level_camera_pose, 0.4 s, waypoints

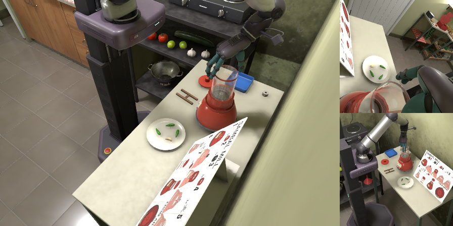R 199 543 646, -1 100 0, -96 -1 -27, 96, tips 15 -13 123, 23 106 124, 6 106 125, -10 41 66, -21 39 59. Base. Camera 803, 0 77 64, 100 0 0
R550636411499600500404499473096t500500500i500500500m500500500r500500500l500500500 B500500500

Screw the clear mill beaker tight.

R550636411501600500466501406096i500501500m500501500l500499501
